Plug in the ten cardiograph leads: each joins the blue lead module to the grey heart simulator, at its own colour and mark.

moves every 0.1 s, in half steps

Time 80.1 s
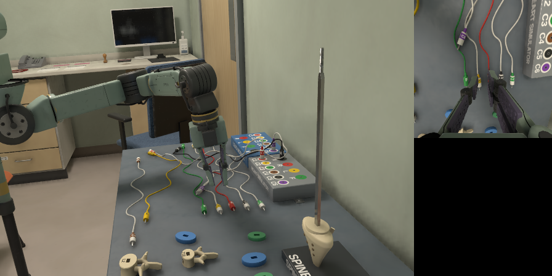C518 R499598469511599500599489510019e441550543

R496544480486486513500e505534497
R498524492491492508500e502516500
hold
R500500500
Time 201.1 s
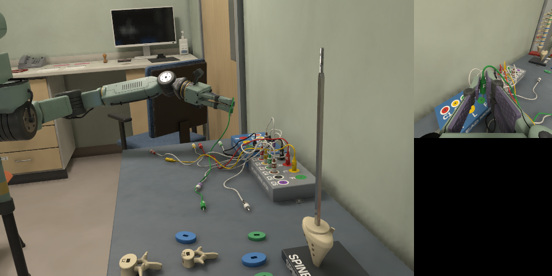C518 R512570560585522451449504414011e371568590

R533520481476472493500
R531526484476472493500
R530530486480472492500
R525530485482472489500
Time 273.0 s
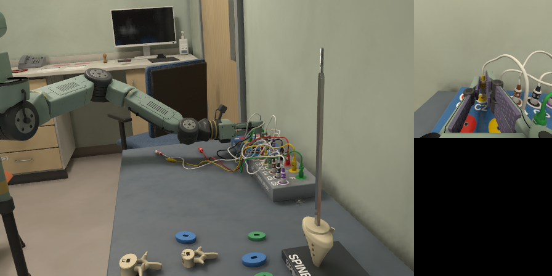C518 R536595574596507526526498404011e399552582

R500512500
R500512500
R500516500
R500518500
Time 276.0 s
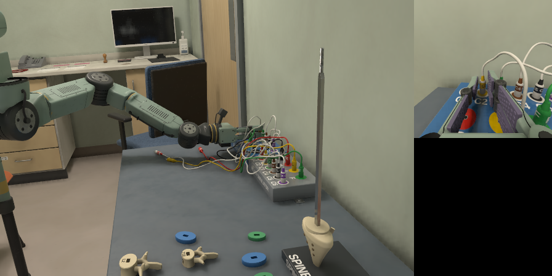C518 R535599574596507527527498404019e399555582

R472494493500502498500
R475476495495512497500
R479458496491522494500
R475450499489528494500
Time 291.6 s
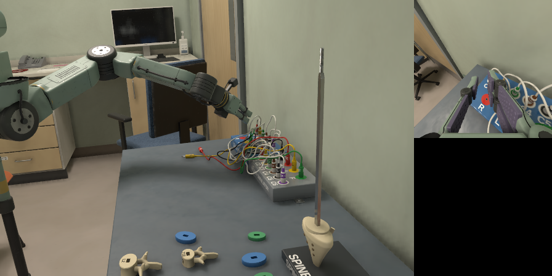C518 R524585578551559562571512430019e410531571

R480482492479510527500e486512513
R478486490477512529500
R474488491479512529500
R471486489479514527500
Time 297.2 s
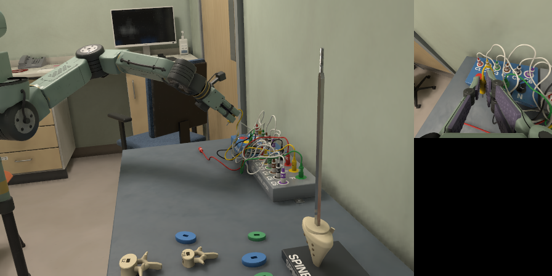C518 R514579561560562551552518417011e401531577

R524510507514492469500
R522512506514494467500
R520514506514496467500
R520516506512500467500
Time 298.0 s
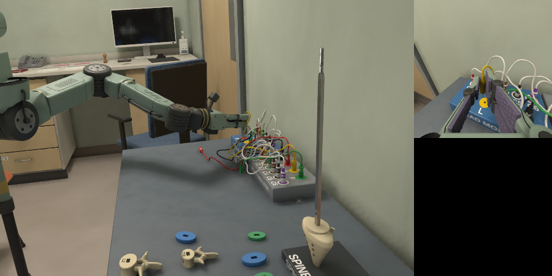C518 R522586564583520552552503415011e401547581

R507520507502530479500
R505518505501532484500
R503520505501534485500
R501520506504532487500
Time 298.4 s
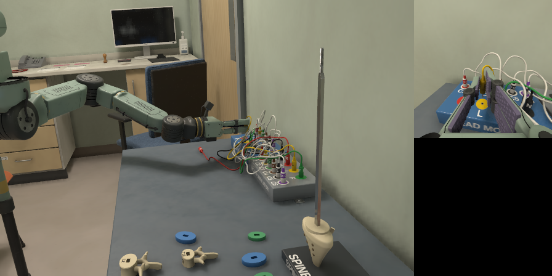C518 R523591565595509530531498405011e391556586

R500512502503520493500
hold
hold
hold
hold
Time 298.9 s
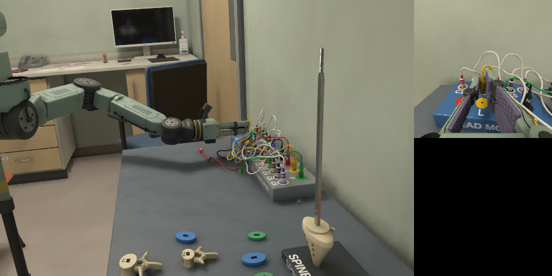C518 R523592565597507525525499403011e387559587

R498504502
R498508502
R500510502
R500510502
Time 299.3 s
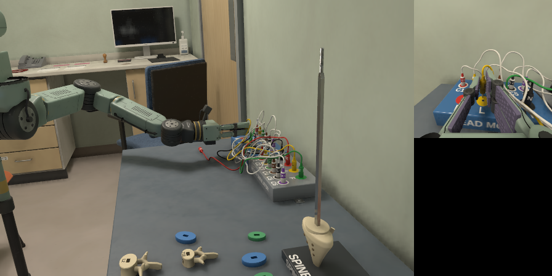C518 R523593565597507525525499403011e387560587

R500512500
R500512500
R500510500
R500510500
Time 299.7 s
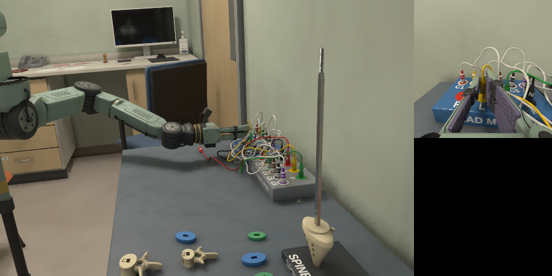C518 R523596565597506525525499403011e387562587

R500512500
R500516500
R500518502
R498518502
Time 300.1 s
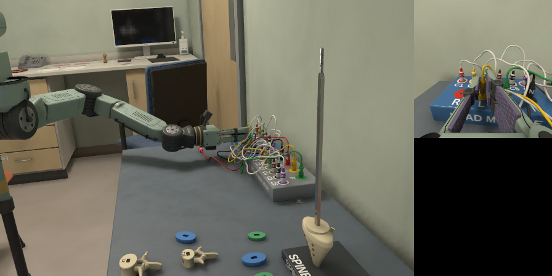C518 R523597565597506525525499403011e387565587

R498518502
R498520502
R498524502
R500528502
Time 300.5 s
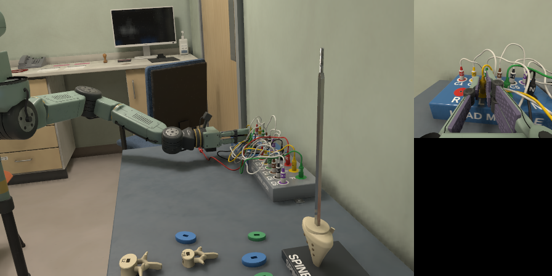C518 R523599565597505525525499403011e387567587

R500528502
R498528502
hold
R502504502500500500500
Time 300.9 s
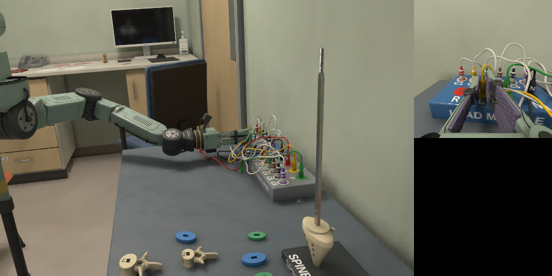C518 R523599565597503525525499403011e387568587

R500504502499500504500
hold
hold
hold
hold
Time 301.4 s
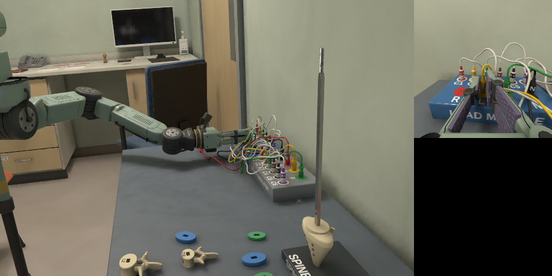C518 R523599565597505524524498403011e387567587

R498500502501500504500
R498496502
hold
R498496500500498500500
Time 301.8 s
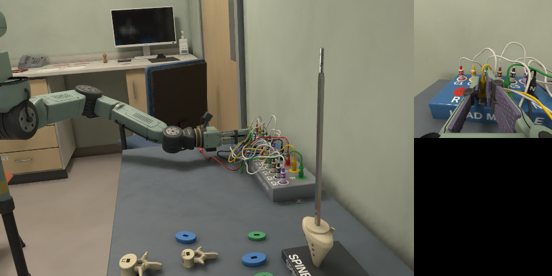C518 R524599565597506524524499403011e387566587

hold
hold
R498498502
R498498502500500500510
R498498502500500500508
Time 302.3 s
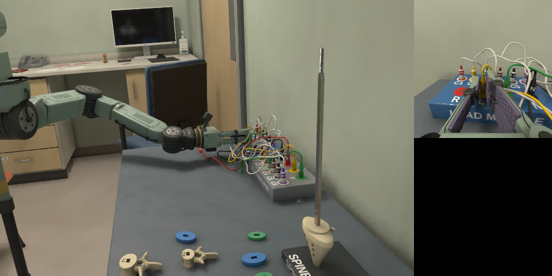C518 R523599565597506525525498403012e387566587

hold
hold
R498502498
R485500495
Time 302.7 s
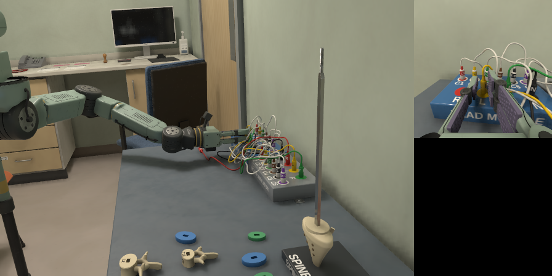C518 R523599565597506525525498403019e387565587

R474496493502502500500
R479488496508514498500
R490484500512526500500
R493482504515532501500
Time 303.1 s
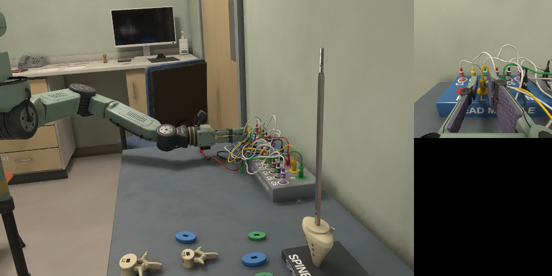C518 R519597564599505515515503401019e380564589

R493480504517534505500
R493480504518532507500
R493478504518530511500
R490480502519528513500
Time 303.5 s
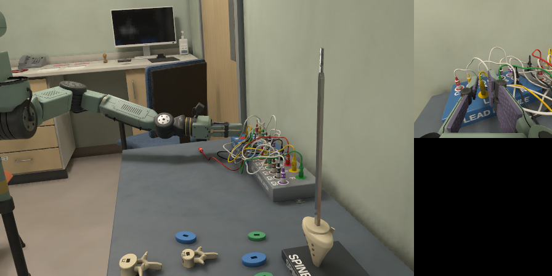C518 R517592565599510492491517402019e372560590

R491478504519528513500
R489478504521528514500
R489478504522526516500
R486476503522526516500
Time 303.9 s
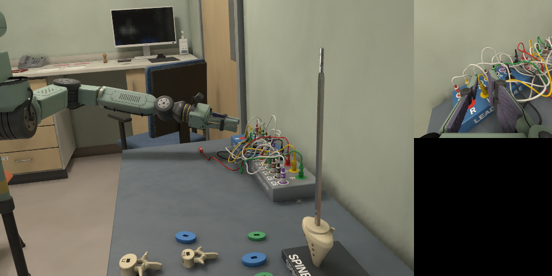C518 R515587566594523475469530410019e369557590

R484478503519526515500
R483478505520526516500
R481478506520526516500
R478476504520526516500
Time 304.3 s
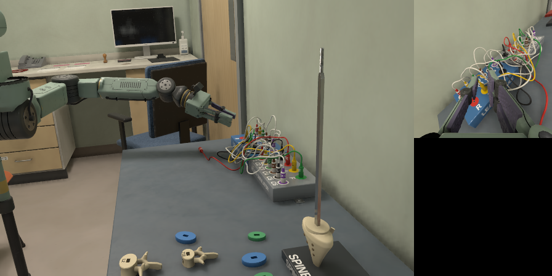C518 R511583567584538462449538423019e369554590

R475478507518528517500
R471482508514526520500
R467488509515524524500
R465492507515524525500
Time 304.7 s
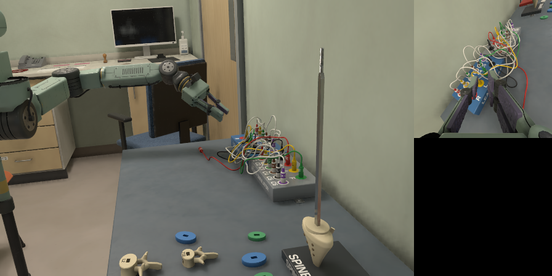C518 R504579569569555453429537440019e372548589

R465496509513522526500
R465504511516516527500
R463512509518514529500
R467516507520512529500
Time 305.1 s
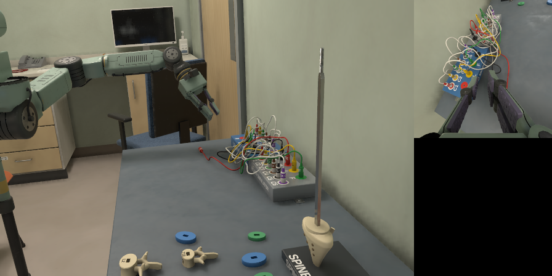C518 R496579571549573452415528454019e377539587

R469520506524510528500
R473526505525508526500
R475530505525508526500
R480532502527508525500
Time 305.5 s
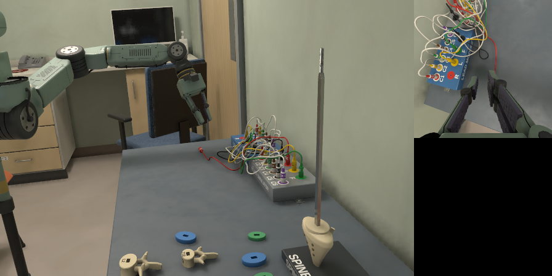C518 R490584572531588464408518465019e381530584

R482534504527508523500e530486488
R484536501529508523500e531502492
R486540501531508520500e533504491
R490542500531508520500e536496487
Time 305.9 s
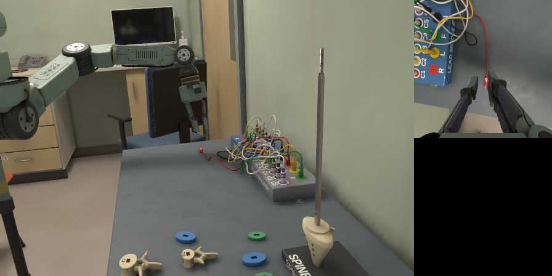C518 R487592572514598483404509473019e388529581

R494542499531508520500e540500486
R496542499530508516500e539510490
R497540496525506515500e535508489
R500524498516504509500
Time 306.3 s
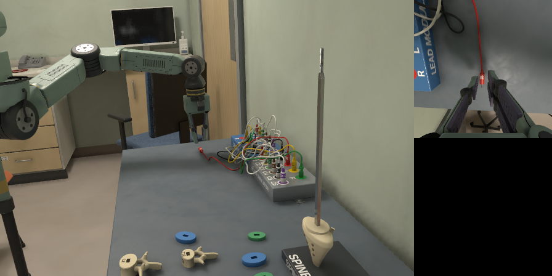C518 R485601572500600504402501479019e396530579

hold
hold
hold
R502520502498498500500
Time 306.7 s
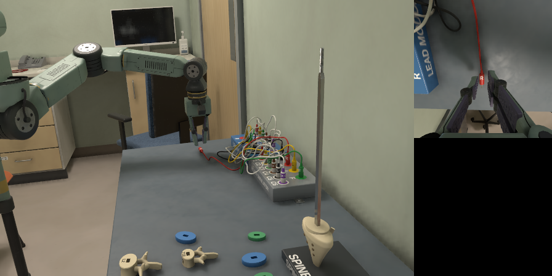C518 R486602572499600507402500480019e397529578

R505540503
R505542503
R502528502
R500518500
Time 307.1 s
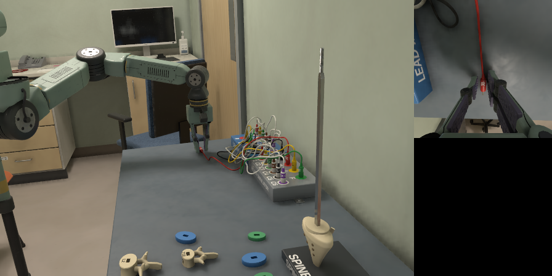C518 R486610573498600506402500480019e399533579

R500512500
hold
R500504500500498500481
hold
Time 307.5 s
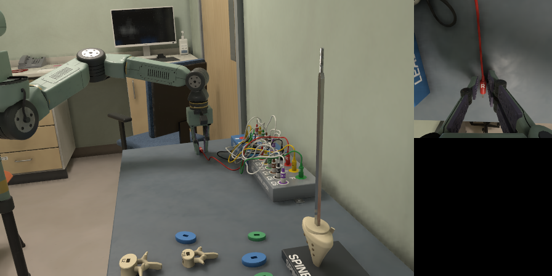C518 R486611573498600506402500479018e399534579

hold
hold
hold
hold
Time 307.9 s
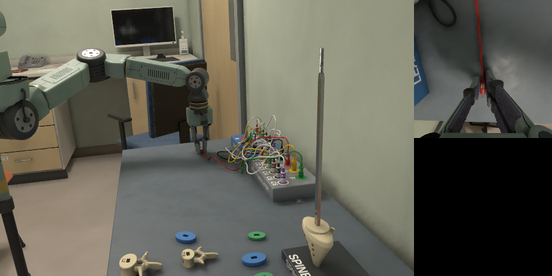C518 R486611573498600506402499479011e399534579

hold
hold
R500490502485496495500
R499476504471492489500
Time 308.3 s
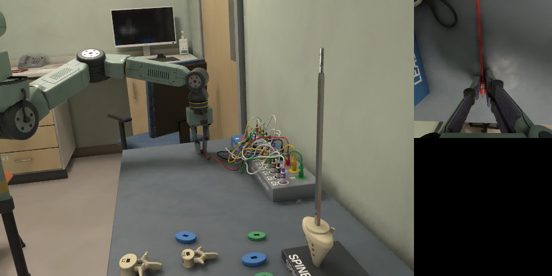C518 R486611572499600502402500478011e398535580

R498468509465490487500
R500466508465492487500
R500464510465492487500
R500462510465492487500
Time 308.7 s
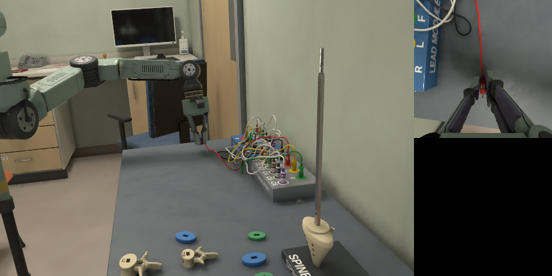C518 R486603574510597477404503471011e390540584

R502460510466490484500
R504458511466490482500
R504458511466492482500
R508458511468492482500
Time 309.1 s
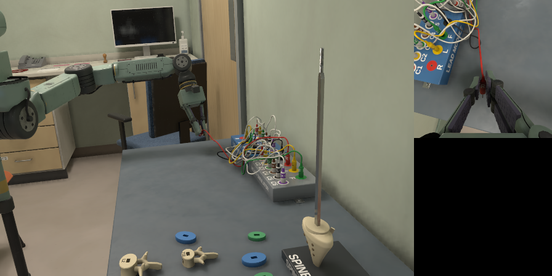C518 R487594577524586454407506463011e384547587

R513458512470490482500
R515456511469488480500
R516458511469486478500
R520462508471484477500
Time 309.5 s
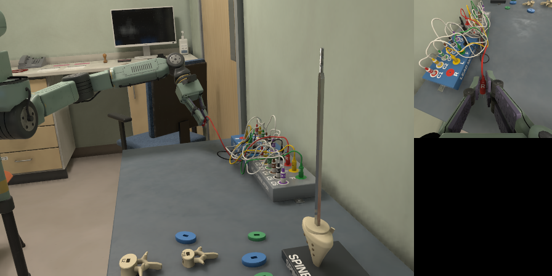C518 R490585579540568439412510454011e380554589

R524464507473482479500
R528466507477480478500
R532470506478478480500
R535476503478476480500
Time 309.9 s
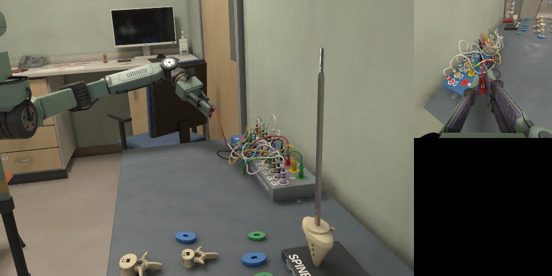C518 R496577581559549435422513439011e376562589

R537484501480472482500
R539490500480468484500
R538494496481468487500e476526501
R536502497482468489500
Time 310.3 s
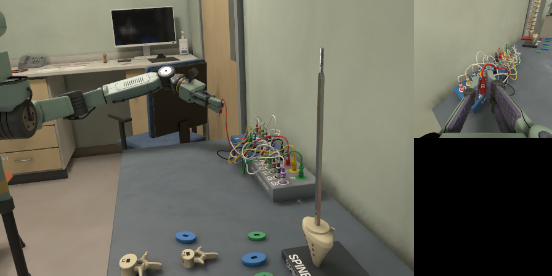C518 R504574580577532444439511422011e372570589

R534508495482468491500
R532510496482468491500
R530516496480468494500
R529520494478468494500
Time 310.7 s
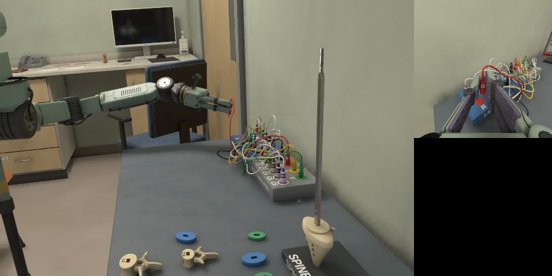C518 R512577580590520461460502408011e368574589

R527524495478470492500
R523526493480470492500
R521528494482468491500
R521530494484468491500
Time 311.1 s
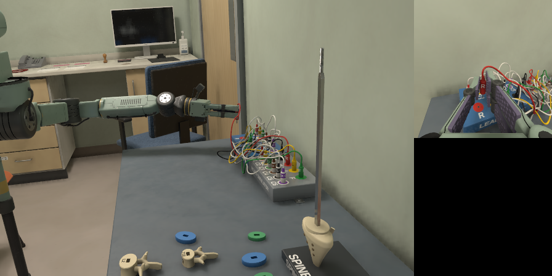C518 R517582578598510481482488402011e367574589

R517530495492466489500
R513528495500464492500e533428504
R509524496507464496500e549416500
R506522499513464502500
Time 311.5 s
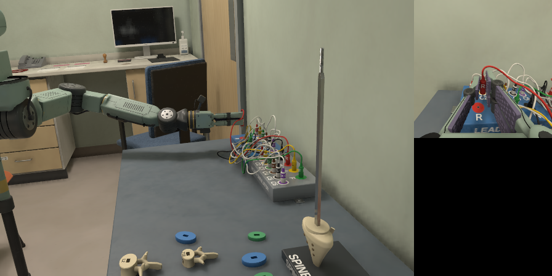C518 R520588577600503506506487401011e374560590

R504518497516464507500
R504514497516468511500
R502508500512480508500
hold
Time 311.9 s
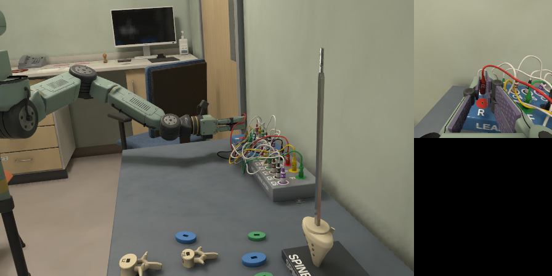C518 R521591577596506528528498404011e385548587

hold
hold
hold
hold
R502502500
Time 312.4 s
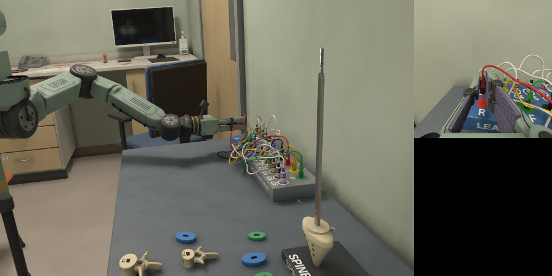C518 R521591577596506528528499404011e385548587

R504506497
R503510495
R502510498
R500510500
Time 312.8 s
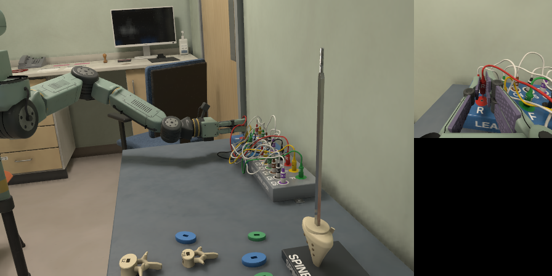C518 R521593576596506528528499404011e386550587

R500510502
R500512500
R500512500
R500512500
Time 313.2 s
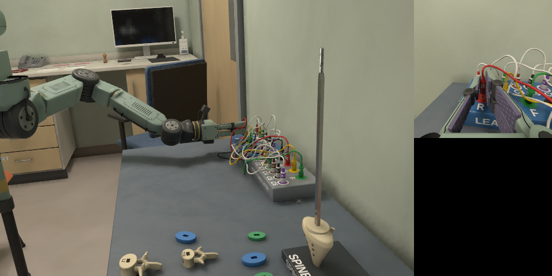C518 R521596577596506528528499404011e386552587

R500512500
R502514498
R502516498
R502518498
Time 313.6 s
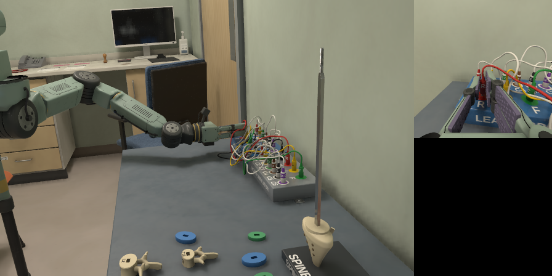C518 R521597576596506528528499404011e387554587

R500518498
R500522498
R502526500
R502528500
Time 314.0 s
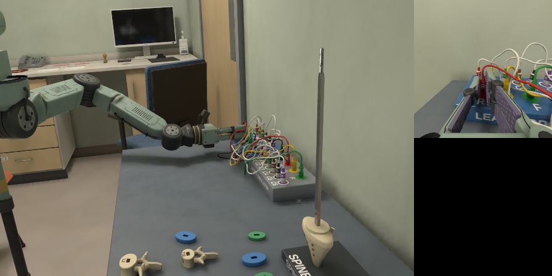C518 R521599576596504528528499404011e387556587

R502526498
R502528498
R502530498
R502504502500500502500
